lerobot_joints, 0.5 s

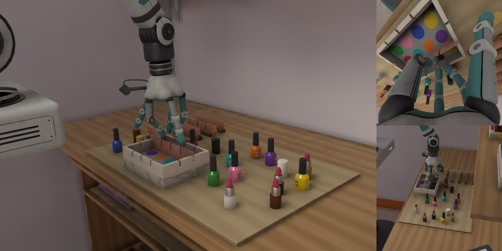R joints -10 24 124 -3 30 11, 485 71 962, 3 -2 -100, 100 5 3, 17, tips 0 -16 147, 101 -32 140, 10 14 146, -10 13 147, -101 -32 139. Torso joints 766. Base. Camera -30 -739 1270, 56 78 -30, 80 -59 -5
{"j1.pos": -10.4, "j2.pos": 24.2, "j3.pos": 124.5, "j4.pos": -3.4, "j5.pos": 29.8, "j6.pos": 10.6, "grip.pos": 11, "thumb_x.pos": 0.0, "thumb_y.pos": -15.9, "thumb_z.pos": 146.6, "index_x.pos": 100.6, "index_y.pos": -32.4, "index_z.pos": 139.5, "middle_x.pos": 10.3, "middle_y.pos": 13.5, "middle_z.pos": 146.4, "ring_x.pos": -10.0, "ring_y.pos": 12.6, "ring_z.pos": 146.9, "little_x.pos": -100.7, "little_y.pos": -32.5, "little_z.pos": 139.5, "t1.pos": 765.7, "forward.pos": 0.0, "left.pos": 0.0, "turn_left.pos": 0.0}

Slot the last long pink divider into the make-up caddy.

{"j1.pos": -16.3, "j2.pos": 35.2, "j3.pos": 104.0, "j4.pos": -2.3, "j5.pos": 39.1, "j6.pos": 15.9, "grip.pos": 12, "thumb_x.pos": 0.0, "thumb_y.pos": -17.3, "thumb_z.pos": 146.8, "index_x.pos": 112.1, "index_y.pos": -36.6, "index_z.pos": 130.0, "middle_x.pos": 11.0, "middle_y.pos": 14.1, "middle_z.pos": 147.0, "ring_x.pos": -10.8, "ring_y.pos": 14.2, "ring_z.pos": 147.0, "little_x.pos": -112.2, "little_y.pos": -36.6, "little_z.pos": 129.9, "t1.pos": 765.6, "forward.pos": -0.2, "left.pos": -0.2, "turn_left.pos": 0.0}
